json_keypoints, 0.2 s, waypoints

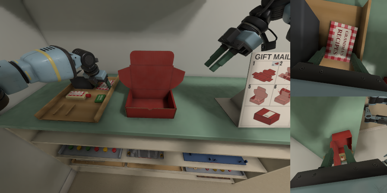R 599 -230 223, -1 50 -86, -100 0 1, 34. L 724 290 23, 31 -5 -95, -13 -99 1, 79. Base. Camera 223 4 380, 76 4 -65, 5 -100 0
{"right": {"points": [600.2, -290.4, 327.1, 625.7, -230.1, 223.1, 572.2, -230.2, 223.6]}, "left": {"points": [687.6, 296.0, 136.9, 717.9, 241.2, 23.1, 730.9, 339.5, 22.5]}, "base": [0.0, 0.0, 0.000]}

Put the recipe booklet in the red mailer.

{"right": {"points": [601.6, -290.3, 326.5, 627.1, -230.0, 222.5, 573.6, -230.1, 223.0]}, "left": {"points": [685.7, 295.9, 203.2, 716.3, 242.6, 90.0, 728.9, 335.4, 88.5]}, "base": [-0.1, 0.2, 0.000]}
